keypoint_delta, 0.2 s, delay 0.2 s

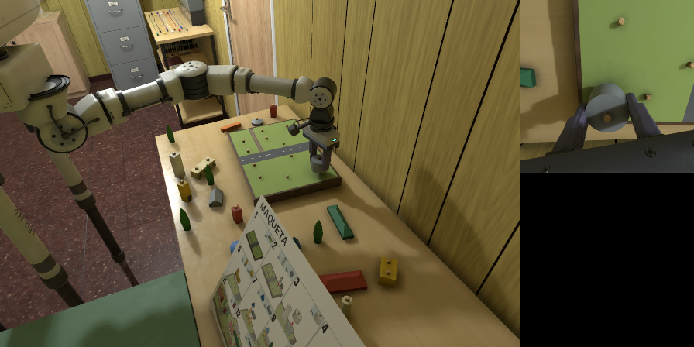R 134 609 806, 0 100 0, -51 0 86, 48. Base. Camera 686, -5 62 78, 100 8 0

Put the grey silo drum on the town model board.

R500510504495499508504499491 B500500500
